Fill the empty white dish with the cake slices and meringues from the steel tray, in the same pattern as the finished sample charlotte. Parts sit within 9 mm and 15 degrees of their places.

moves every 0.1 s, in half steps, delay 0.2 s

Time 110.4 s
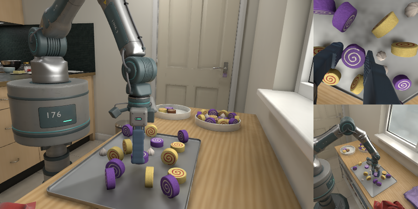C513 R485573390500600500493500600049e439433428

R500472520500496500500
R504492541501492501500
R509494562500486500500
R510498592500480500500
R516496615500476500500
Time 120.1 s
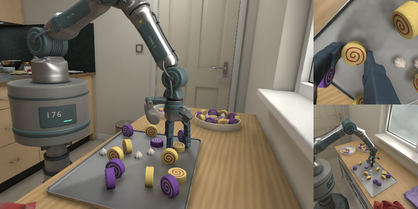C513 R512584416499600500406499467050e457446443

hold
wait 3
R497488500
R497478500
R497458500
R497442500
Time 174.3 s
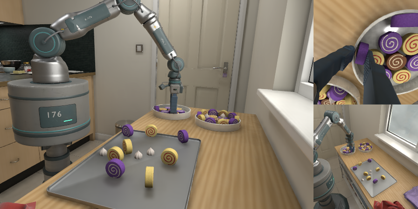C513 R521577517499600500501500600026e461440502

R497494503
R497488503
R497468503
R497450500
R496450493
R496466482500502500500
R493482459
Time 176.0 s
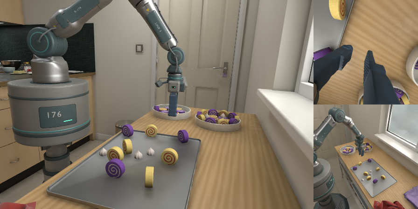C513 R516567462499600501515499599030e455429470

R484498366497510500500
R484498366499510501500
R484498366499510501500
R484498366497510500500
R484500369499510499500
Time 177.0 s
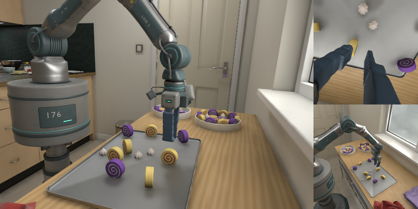C513 R510567399499600501531500595030e450439436

hold
hold
hold
R499508501
R499520501
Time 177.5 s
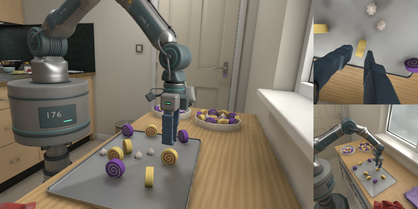C513 R510568397499600500532500595030e449440435

R499532499
R499532499
R497528497500498500500
R496522499
R496514496500500500500
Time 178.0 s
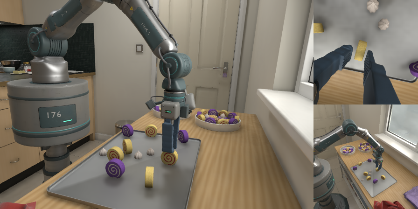C513 R510575396499600500532500595030e452445433

R494506494500500500492
R494502494
hold
hold
hold
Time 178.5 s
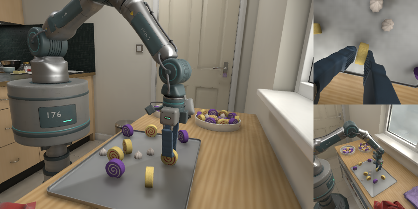C513 R510578395499600500531500595022e452447432

hold
hold
R497496500500500500497
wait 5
R499490501
R499478501
R500458508
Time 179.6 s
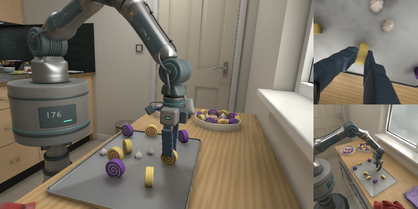C513 R510578395499600500531500595019e452447432

R500442520499496499500
R506432540499492499500
R509434562500486500500
R516450592501480501500
R519468615501476501500
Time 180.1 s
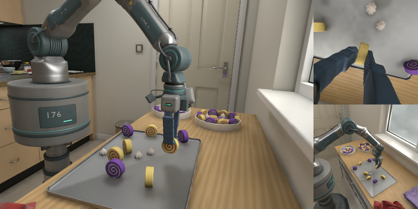C513 R511565401500600500528500596019e449436439

R520486627501474501500
R521494629500472500500
R523496627501472499500
R521496626501472499500
R521496626503472500500
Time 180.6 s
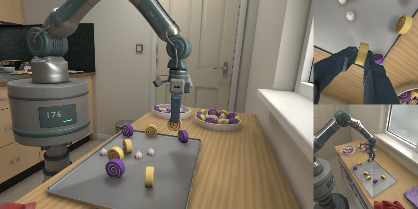C513 R516560431499600499505501600019e452429456

R521498626503472500500
R523498627501474499500
R520496627500474500500
R520496627500472500500
R521496626503472500500
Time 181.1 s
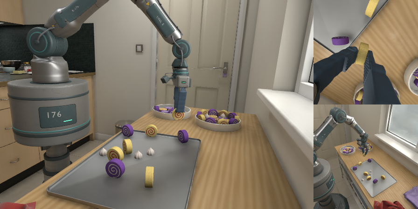C513 R522560464499600499481501598019e455428474

R521498626503472500500
R521498626503474500500
R521500629501474499500
R520500624501474499500
R519502609501476499500
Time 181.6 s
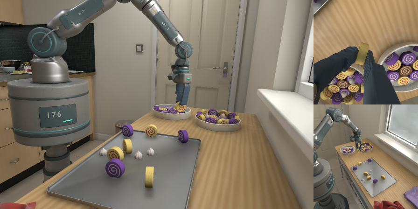C513 R528560496499600499457500590019e458432492

R514504588501480499500
R510502561501486499500
R506500540503492500500
R500498520501496501500
R499498507
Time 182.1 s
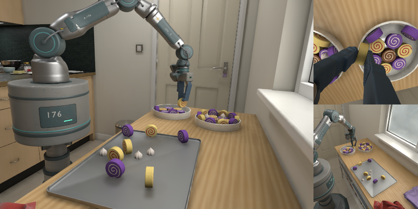C513 R532561520499600499442500581019e459438503

hold
hold
hold
R497496500
hold
R496496499
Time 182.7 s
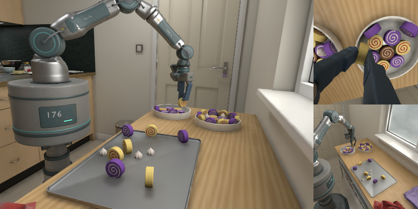C513 R533561521499600499441500581019e460438503

hold
hold
hold
R501516499
R503538497
R501554496
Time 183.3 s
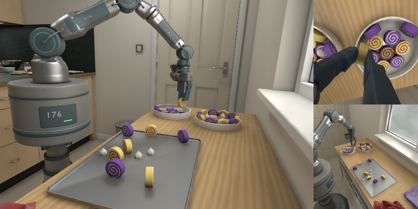C513 R533562521499600500441500581019e460439503

R499552499
R497540500
R499526501
R499514501
R497510500
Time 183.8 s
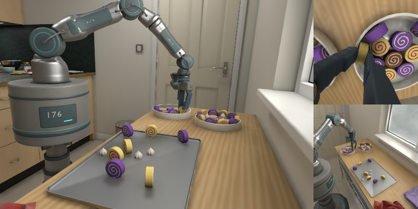C513 R533574520498600499441500581019e464447504

R497506500
R497502500
R497500500
R497498500501500499507
hold
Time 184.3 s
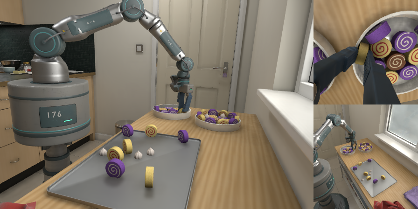C513 R533577520499600499441500581019e465448504

hold
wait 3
R496494501
R496488504
R496468504
R496450501
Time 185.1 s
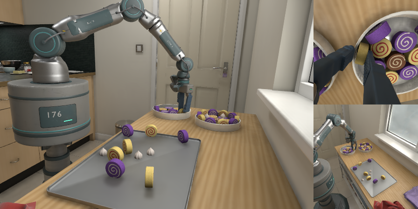C513 R533576520499600500441499581026e464447504

R493450493499502499500
R489466483499504501500
R480482463499508501500
R473488442500512500500
R459492414500516500500
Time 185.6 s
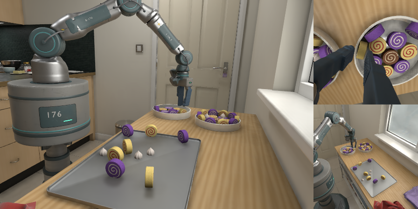C513 R532567518499600500443500582026e461440501

R452494393500520500504
R447496383500522500500
R445498383500522500500
R445498383499522501500
R445498383499522501500
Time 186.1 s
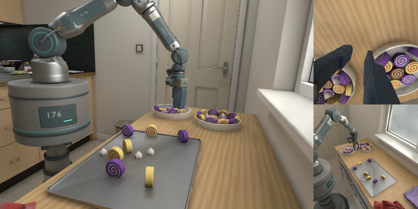C513 R521566493499600500457499590030e457430486

R446498381499522501500
R445496380497522500500
R446496381497522500500
R445496383499522501500
R445498383499522501500
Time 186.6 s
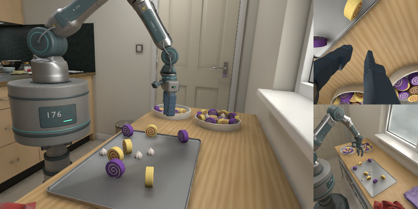C513 R508566463499600500476500597030e451424469

R446498381499522501500
R446498381497522500500
R446498381497522500500
R446496381497522500500
R446496381499522501500
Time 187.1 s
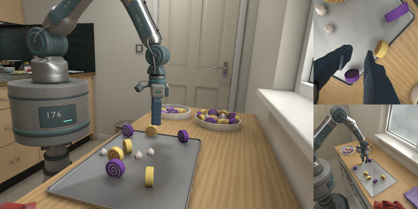C513 R495567432499600501495499600030e444423451

R446498381499522501500
R445498380499522501500
R445498380497522500500
R446500384497522500500
R453500400499520501500
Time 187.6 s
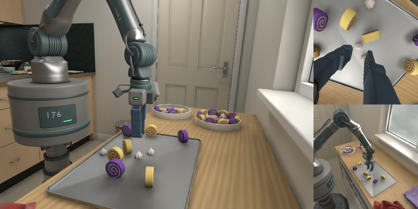C513 R481566401499600501515499599030e435425433

R462500417499516501500
R474498441497510500500
R483498463497506500500
R491498483
R497498494500502500500
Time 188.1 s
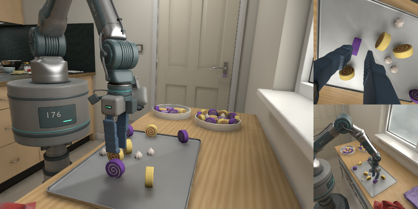C513 R472567379499600501529499596030e430429423

hold
hold
hold
hold
R499498501
R500498503
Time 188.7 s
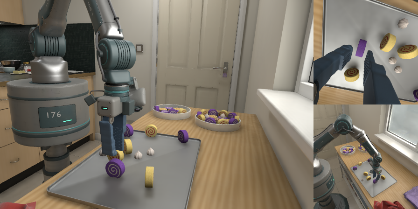C513 R471567378499600501530500595030e430429422

hold
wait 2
R497510500
R497524500
R499534499
R499534499
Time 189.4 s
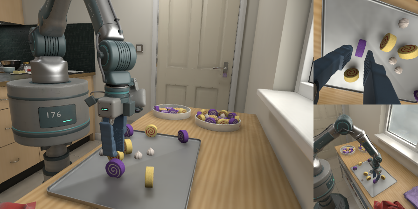C513 R471570378499600501530500595030e431431422

R497530497
R496524499
R496514496
R496506496499502499491
R499502496
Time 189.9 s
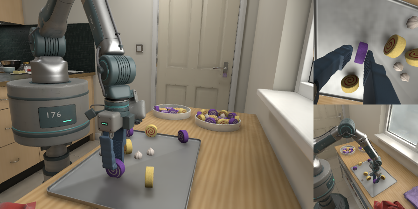C513 R471577377499600501530499595030e433436419

R499500499500500500500
hold
hold
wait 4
R497496500500500500497
hold
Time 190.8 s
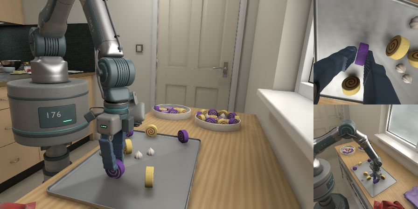C513 R471578376499600501531500595021e433437418

hold
hold
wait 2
R499488501
R499478501
R499458501
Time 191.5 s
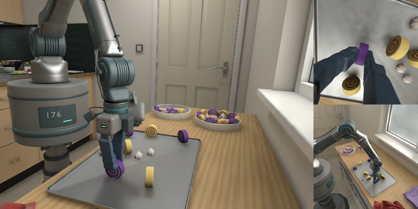C513 R471578376499600501531500595019e432436418

R499444504
R503430508500498500500
R506428520500496500500
R516446538500490500500
R524472558500482500500
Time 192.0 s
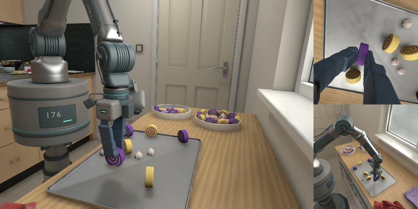C513 R471565377499600501530500595019e429427424

R538492586500474500500
R548496607500470500500
R553498620500466500500
R553498620500464500500
R553498620503466500500
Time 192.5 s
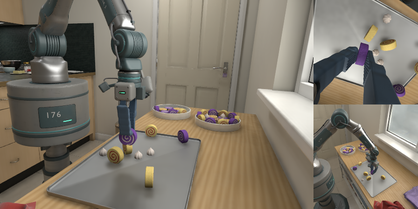C513 R480560397499600500510500599019e434421437

R553498620503466500500
R551498619501466499500
R551498619501466499500
R553496620501466499500
R553498620503464500500
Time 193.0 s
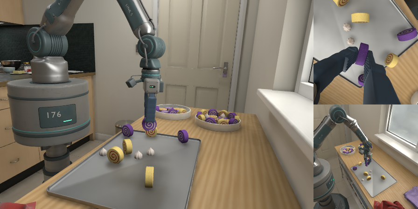C513 R494560428499600499479501598019e442420454

R553498620503464500500
R551498619501466499500
R551496619501466499500
R553496617501466499500
R554498619503466500500
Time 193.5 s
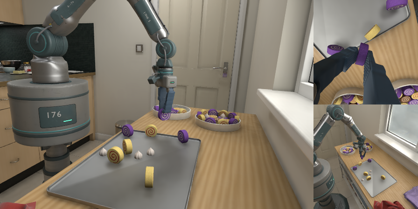C513 R508560459499600499450500587019e449422471

R553498620503466500500
R553496620501466499500
R551496619501466499500
R551496619501466499500
R553498617501466499500
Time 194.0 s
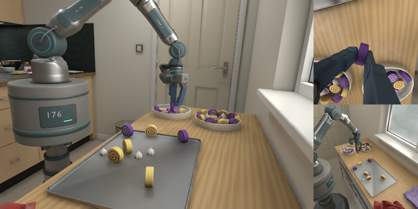C513 R522560490499600499426500567019e455428488

R553500617501464499500
R551502616501466499500
R544504603501470499500
R536504583501476499500
R524502558501484499500
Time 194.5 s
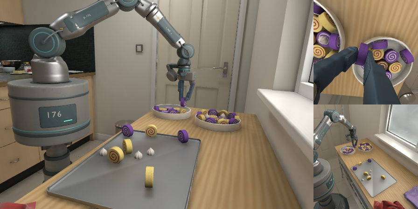C513 R535561520499600498409499541019e461441504

R514498537501490499500
R506496517501494499500
hold
hold
R497498500
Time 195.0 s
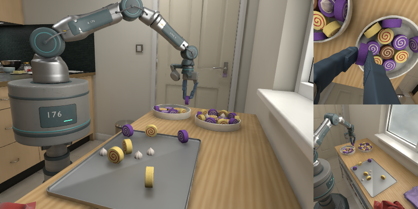C513 R540561532499600499405499530019e463446508

hold
hold
hold
R496498499
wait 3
R501516499500502500500
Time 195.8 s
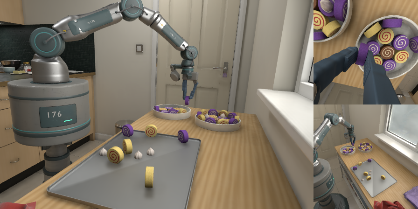C513 R540562531499600499405500531019e463446508

R503536497
R501554496500502500500
R499554499
R497542500
R496526501
R497512500
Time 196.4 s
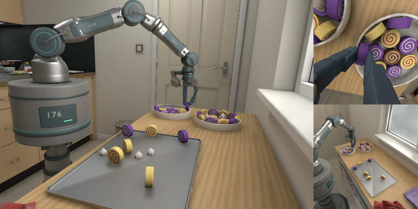C513 R541573531499600499405499532019e466454509

R497510500
R499506501
R497504500
hold
R497498500500500500508
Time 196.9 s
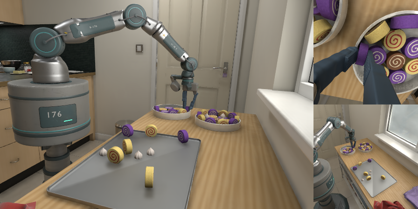C513 R541577531499600499405499532019e467456509

hold
hold
hold
hold
hold
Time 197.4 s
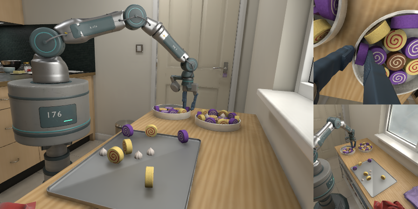C513 R541577531499600499405499532027e467457509

R496494501
R493488501
R493468501
R496450499
R496450493500498500500
R494464483500496500500
R490480462500492500500
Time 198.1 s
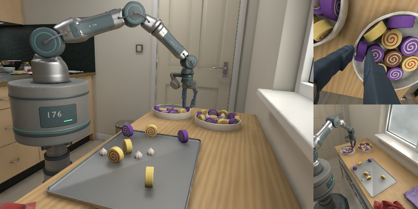C513 R540570531499600499405500532027e465451508

R486486441500486500500
R479492411500478500500
R476494391500474500504
R473498377500472500500
R473498377500472500500
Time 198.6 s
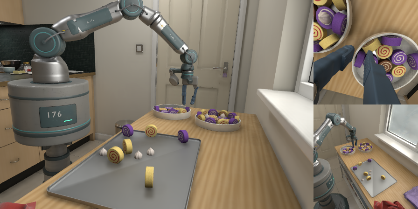C513 R537567516499600499402499519027e463443499

R473496380499470501500
R473496380499470501500
R471496378499472501500
R471498378497472500500
R474496378499470499500
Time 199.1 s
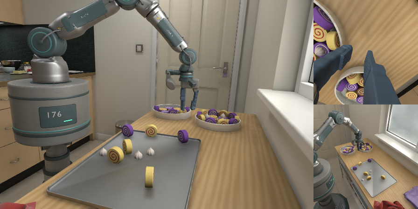C513 R531567484499600500400499493031e461437481

R473498380500470500500
R473498377499472501500
R473500383497472500500
R476500397497476500500
R480500415499480501500
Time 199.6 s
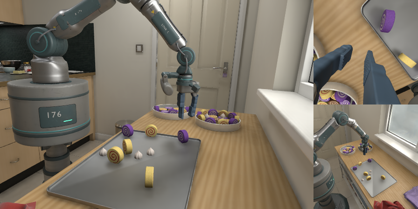C513 R525567452499600500405499467031e458435464

R486500441499486501500
R490498462499490499500
R493496482
hold
hold
